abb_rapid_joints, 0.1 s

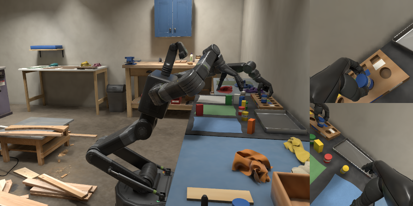R joints 137 52 -78 117 -91 98 -116, 484 -195 193, 0 0 -100, 100 0 0, 96, tips 15 -12 123, 21 106 124, 4 106 125, -13 107 122, -28 104 102. L joints 123 27 -98 61 84 -62 33, 756 171 75, 1 -2 -100, -100 9 -1, 28, tips 15 -23 124, 24 -67 125, 7 -67 125, -10 -43 56, -22 -42 51. Torso joints 101. Base. Camera 320 -1647 459, -17 96 -24, 99 17 -2
T_ROB_R: MoveAbsJ [137.4,52.4,-77.6,116.9,-91.0,97.9,-116.0], vmax, fine, tool0;
T_ROB_R: g_MoveTo 96.0;
T_ROB_R: Set_thumb [14.9,-12.0,123.1];
T_ROB_R: Set_index [21.1,105.6,124.2];
T_ROB_R: Set_middle [3.9,106.3,125.3];
T_ROB_R: Set_ring [-12.6,106.7,121.6];
T_ROB_R: Set_little [-28.2,104.3,102.2];
T_ROB_L: MoveAbsJ [123.5,26.6,-98.5,60.9,84.5,-62.2,33.0], vmax, fine, tool0;
T_ROB_L: g_MoveTo 28.4;
T_ROB_L: Set_thumb [15.2,-23.4,124.3];
T_ROB_L: Set_index [24.1,-66.7,125.0];
T_ROB_L: Set_middle [6.8,-67.1,125.0];
T_ROB_L: Set_ring [-10.0,-43.3,55.8];
T_ROB_L: Set_little [-21.9,-41.8,50.5];
Set_torso [100.9];
Set_base [0.0,0.0,0.0];

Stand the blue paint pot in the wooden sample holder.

T_ROB_L: MoveAbsJ [123.1,26.6,-98.5,61.1,84.2,-61.9,33.3], vmax, fine, tool0;
T_ROB_L: g_MoveTo 13.5;
T_ROB_L: Set_thumb [17.2,-44.7,118.4];
T_ROB_L: Set_index [22.2,-55.1,121.4];
T_ROB_L: Set_middle [6.5,-57.3,121.1];
T_ROB_L: Set_ring [-9.8,-43.6,55.4];
T_ROB_L: Set_little [-21.6,-41.7,50.5];
